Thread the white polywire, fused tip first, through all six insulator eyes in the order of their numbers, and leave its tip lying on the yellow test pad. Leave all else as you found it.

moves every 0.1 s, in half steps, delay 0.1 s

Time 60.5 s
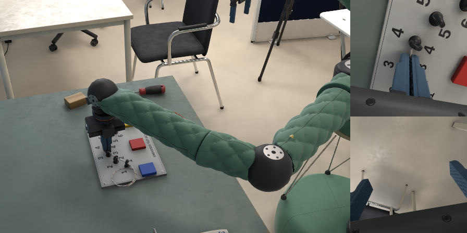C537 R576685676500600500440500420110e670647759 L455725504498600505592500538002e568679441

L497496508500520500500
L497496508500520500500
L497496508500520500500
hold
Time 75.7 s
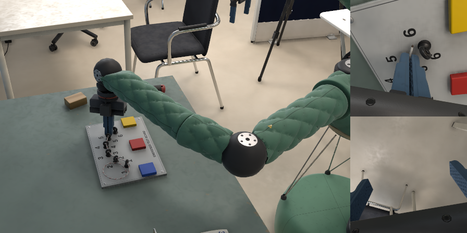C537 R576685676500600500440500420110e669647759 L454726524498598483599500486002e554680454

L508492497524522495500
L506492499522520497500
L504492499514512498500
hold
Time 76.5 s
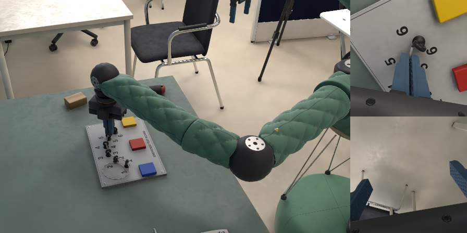C537 R576686676500600500440500420110e670647759 L455725524500600501595500470002e558680450

L508496499498512500500
L508496499500518500500
L508496501500522500500
L507496507500524500500
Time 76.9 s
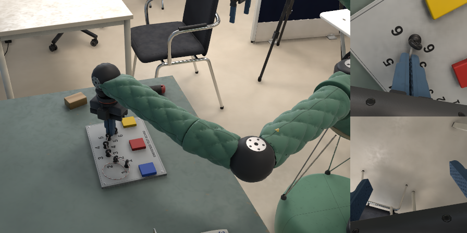C537 R576685676500600500440500420110e669647759 L456725523500600500592500460002e559680449

L505496511500524500500
L504496512500522500500
L504496512500520500500
L505496507500512500500
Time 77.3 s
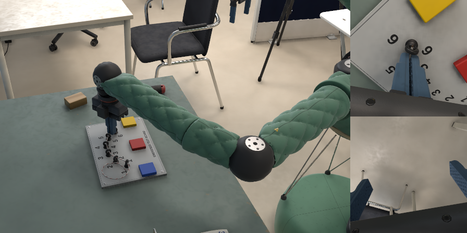C537 R576685676500600500440500420110e670647759 L457725525500600500584500446002e558680450

L504496501500506500526
L502496500
hold
hold
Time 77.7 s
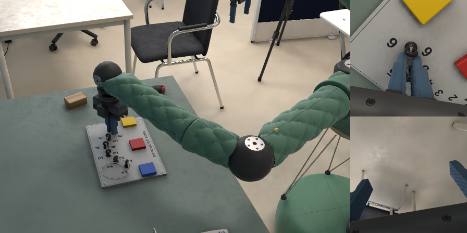C537 R576685676500600500440500420110e669647759 L457725526501600500581499441019e558680450

hold
hold
hold
hold
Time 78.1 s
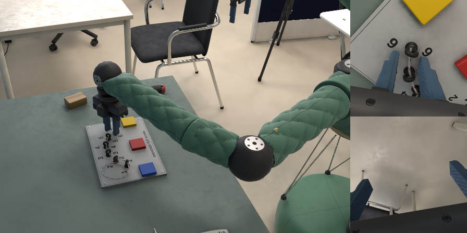C537 R576685676500600500440500420110e669647759 L457725526501600500581499441028e558680450

hold
hold
hold
hold
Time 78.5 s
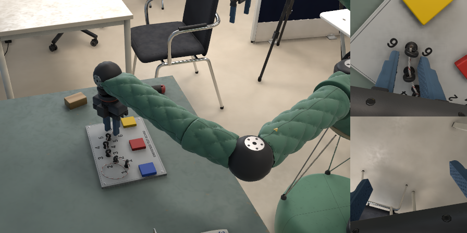C537 R576685676500600500440500420110e669647759 L457725526501600500581499441028e558680450

hold
hold
hold
L510496513
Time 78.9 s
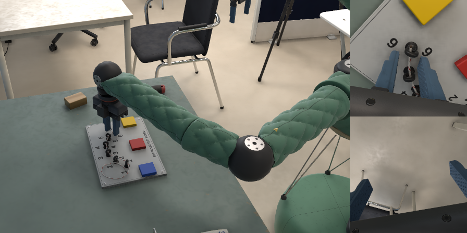C537 R576685676500600500440500420110e669647759 L457725526501600500581499441028e558680450

L517496524500500502500
L520496528
L519496526
L512496517
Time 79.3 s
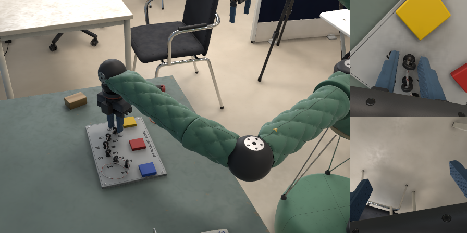C537 R576685676500600500440500420110e669647759 L460725531500600500581500441028e558680450

hold
hold
L504496499500500500472
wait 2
L502496500
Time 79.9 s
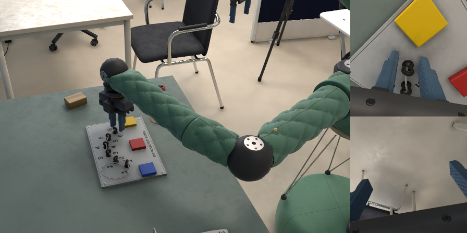C537 R576685676500600500440500420110e669647759 L461725532500600500581500441028e558680451

hold
hold
L502496502
L507492507
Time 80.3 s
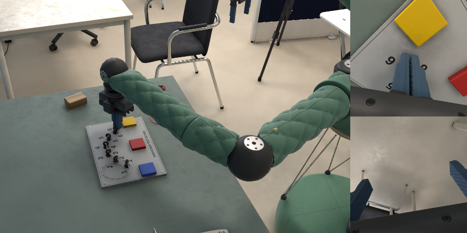C537 R576685676500600500440500420110e669647759 L461725532500600500581500441002e558680451

L512488513
L516488518
L521492524
L523496525
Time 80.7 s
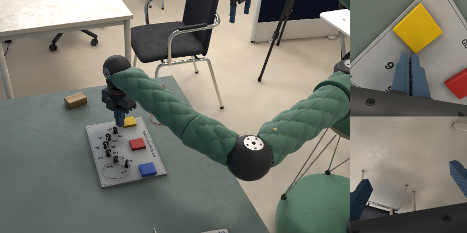C537 R576685676500600500440500420110e669647759 L463724535500600500581500441002e557680451

L523496525
L525496525
L525496525
L525496525502502500500
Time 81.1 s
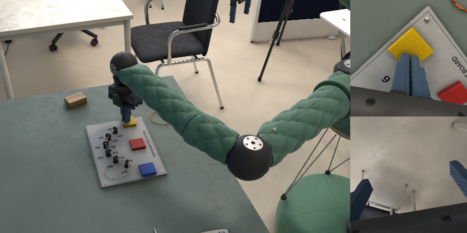C537 R576685676500600500440500420110e669647759 L468724541500600500581500441002e557680451

L523496525
L516500518
L512502513
hold
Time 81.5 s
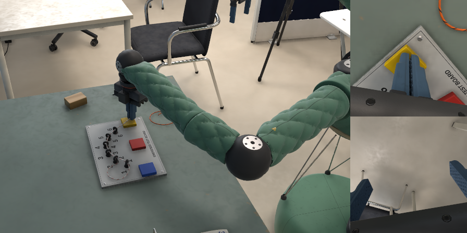C537 R576685676500600500440500420110e669647759 L472724545500600500580500440002e557681451

hold
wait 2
L504496501498500500528
hold
L502496500500500500500
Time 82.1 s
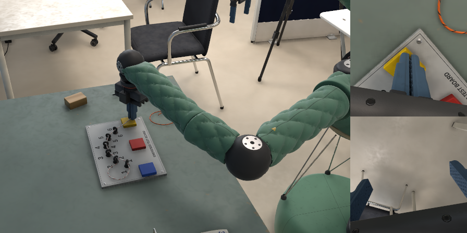C537 R576685676500600500440500420110e669647759 L472725546500600500580500440005e557681452

hold
L502488500
Re492508497 L502474502e491494509
L502452502500500500540
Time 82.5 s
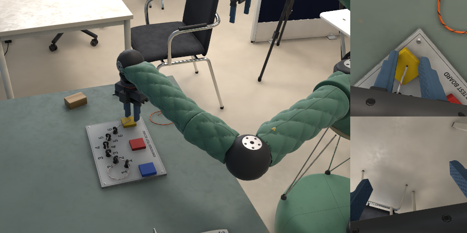C537 R576685676500600500440500420110e669647759 L472724546500600500580500440030e557681452

L502426502500500500540
L504414501500500500540
L502410502500500500540
L502410500500500500540
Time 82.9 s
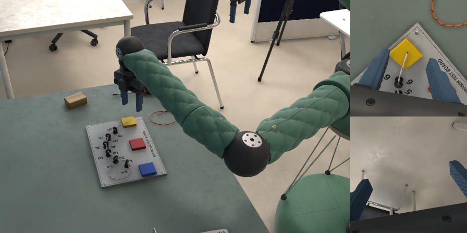C537 R576685676500600500440500420110e669648759 L472711546500600500580500440064e555678453

L502410500500500500528
L504430499
L504466501
hold
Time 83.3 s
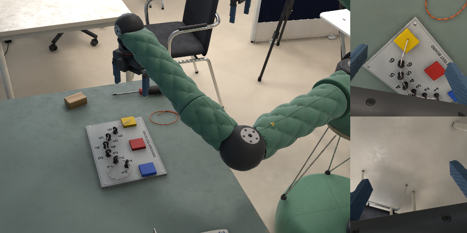C537 R576685676500600500440500420110e669648759 L472693546500600501580500440110e553676456

hold
L502496500
hold
hold
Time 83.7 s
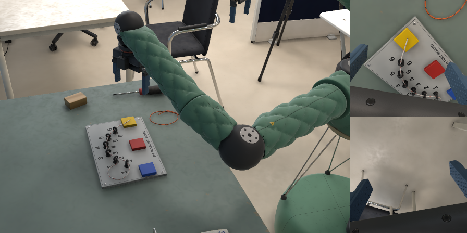C537 R576685676500600500440500420110e669648759 L472692546500600500580500440110e553676456

hold
hold
hold
hold
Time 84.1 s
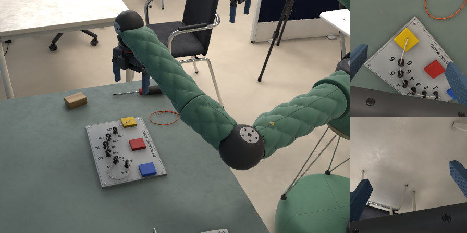C537 R576685676500600500440500420110e669648759 L472692546500600500580500440110e553676456

hold
hold
hold
hold
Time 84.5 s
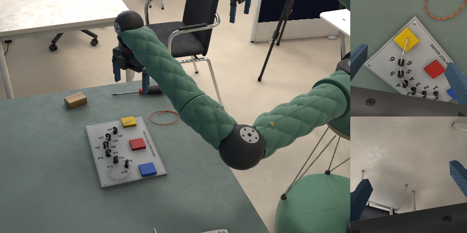C537 R576685676500600500440500420110e669648759 L472692546500600500580500440110e553676456

done
